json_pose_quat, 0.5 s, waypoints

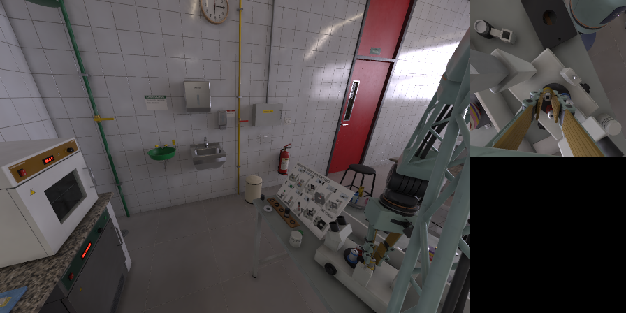R 294 -457 133, 0 0 -100, 57 82 0, 23. Base. Camera 68 180 713, 88 -30 -37, -32 -95 0
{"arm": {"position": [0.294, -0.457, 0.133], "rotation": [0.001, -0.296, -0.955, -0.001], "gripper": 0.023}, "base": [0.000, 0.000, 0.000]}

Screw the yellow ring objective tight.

{"arm": {"position": [0.295, -0.457, 0.133], "rotation": [0.001, -0.651, -0.759, -0.002], "gripper": 0.013}}
